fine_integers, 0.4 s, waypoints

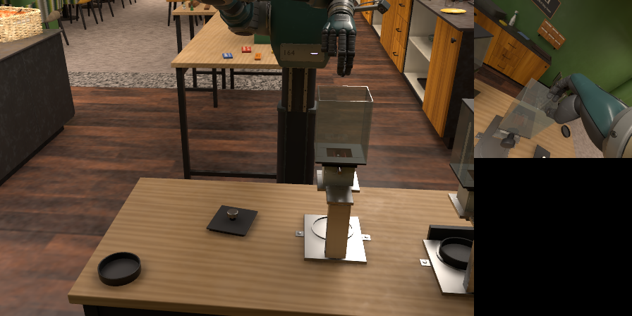R 458 138 433, 40 -1 -92, 92 1 40, 17, tips 15 31 124, 24 63 126, 6 63 125, -10 40 66, -21 40 59. Base. Camera 1563 112 749, -88 -18 -45, -19 98 -2
45847,13820,43297,19774,20024,4045,1682,1513,3076,12406,2425,6251,12568,639,6265,12546,-978,4011,6613,-2103,3966,5912,0,0,0

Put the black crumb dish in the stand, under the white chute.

46092,13246,43538,19774,20026,4043,1719,1459,3024,12374,2325,6351,12568,639,6365,12546,-981,4011,6616,-2079,3962,5914,-2,-14,1
